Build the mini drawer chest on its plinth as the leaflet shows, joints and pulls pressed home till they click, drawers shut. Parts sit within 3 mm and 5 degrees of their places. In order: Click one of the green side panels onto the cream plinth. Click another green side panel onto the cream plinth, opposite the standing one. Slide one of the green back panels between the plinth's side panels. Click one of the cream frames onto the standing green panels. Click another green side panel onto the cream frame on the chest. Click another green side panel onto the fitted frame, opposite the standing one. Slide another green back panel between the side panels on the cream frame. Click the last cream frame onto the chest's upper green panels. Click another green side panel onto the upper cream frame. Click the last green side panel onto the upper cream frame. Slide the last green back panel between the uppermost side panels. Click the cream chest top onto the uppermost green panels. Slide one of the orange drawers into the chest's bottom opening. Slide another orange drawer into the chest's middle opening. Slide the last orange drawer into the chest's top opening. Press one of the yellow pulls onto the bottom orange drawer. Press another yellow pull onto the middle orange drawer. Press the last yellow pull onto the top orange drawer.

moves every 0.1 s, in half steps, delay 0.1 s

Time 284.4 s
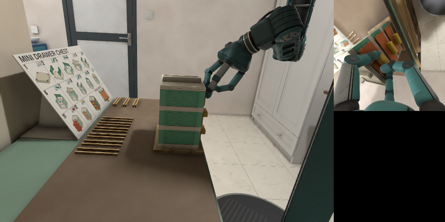C521 R535540392455589495545518412035t500467652i488493630m473516655e607507431

hold
hold
R499502502
R499496502
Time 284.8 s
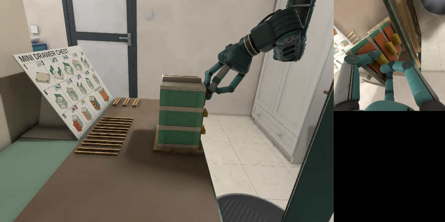C521 R535541392454589495544518412035t500467652i488493630m473516655e607507432

R499492502
R499490502
hold
hold
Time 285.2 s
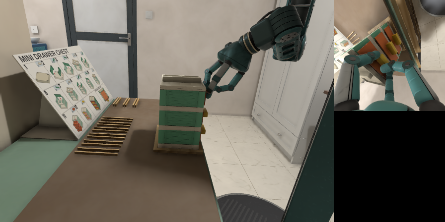C521 R535540392455589495545518412035t500467652i488493630m473516655e607507431

hold
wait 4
R499502497
R499506497
hold
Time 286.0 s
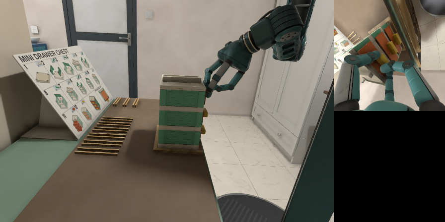C521 R535540392455589495545518412035t500467652i488493630m473516655e607507431

hold
hold
Rt500490500m491505500
Rt500485499m489506500
Rt500483499m489506500
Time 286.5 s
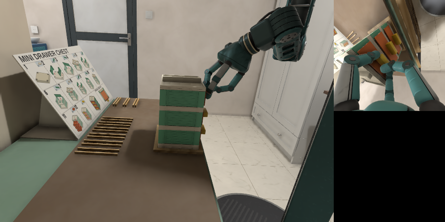C521 R535540392455589495545518412037t500465652i488493630m472516655e607507431

R500500500t500493500m496502499
Rt500501502m502499500
Rt500507502m504497500
Rm504498500
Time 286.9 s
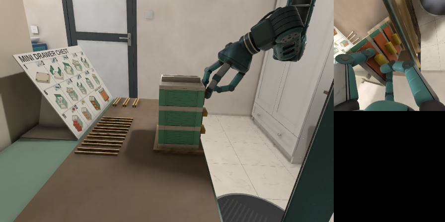C521 R535540392455589495544518412051t500454652i488493630m464521655e607507431

hold
Rt500502501
Rt500502501
hold
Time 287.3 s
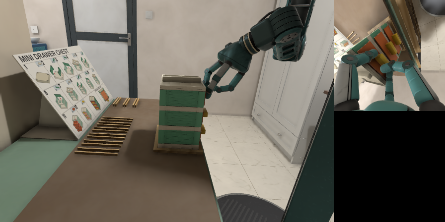C521 R535540392455589495544518412044t500460653i488493630m467519655e607507431

R500500500
R500498500
R500494500
R500486500
R502480501
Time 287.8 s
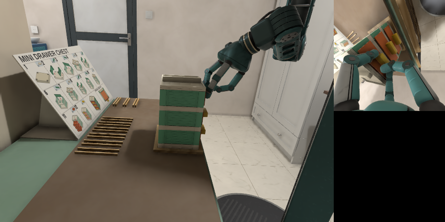C521 R535540392455589495545518412043t500462654i488493630m467519655e607507431

R504478500
R512480500m500500499
R521482500m500500498
R525484501
